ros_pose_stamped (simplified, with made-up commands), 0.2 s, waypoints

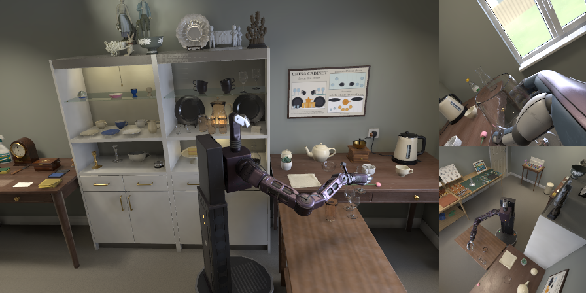R 681 -280 1017, 68 68 -26, 71 -71 0, 56, tips 12 7 105, 18 78 107, 3 74 105, -10 74 102, -23 75 92. Base. Camera -489 -1502 1790, 27 90 -35, 95 -31 -6
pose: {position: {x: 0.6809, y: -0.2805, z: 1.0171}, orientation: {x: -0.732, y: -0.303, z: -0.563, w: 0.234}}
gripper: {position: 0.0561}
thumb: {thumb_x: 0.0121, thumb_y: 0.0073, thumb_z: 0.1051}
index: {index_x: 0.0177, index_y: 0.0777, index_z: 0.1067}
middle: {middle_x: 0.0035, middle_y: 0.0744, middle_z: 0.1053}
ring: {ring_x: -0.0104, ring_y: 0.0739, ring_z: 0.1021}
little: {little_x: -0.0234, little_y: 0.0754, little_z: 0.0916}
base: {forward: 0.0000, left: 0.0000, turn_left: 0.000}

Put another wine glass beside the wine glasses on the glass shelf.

pose: {position: {x: 0.6630, y: -0.2834, z: 1.0873}, orientation: {x: -0.727, y: -0.316, z: -0.559, w: 0.242}}
gripper: {position: 0.0412}
thumb: {thumb_x: 0.0140, thumb_y: 0.0373, thumb_z: 0.0993}
index: {index_x: 0.0171, index_y: 0.0659, index_z: 0.1077}
middle: {middle_x: 0.0041, middle_y: 0.0589, middle_z: 0.1026}
ring: {ring_x: -0.0104, ring_y: 0.0737, ring_z: 0.1021}
little: {little_x: -0.0234, little_y: 0.0754, little_z: 0.0917}
base: {forward: 0.0000, left: -0.0001, turn_left: 0.000}
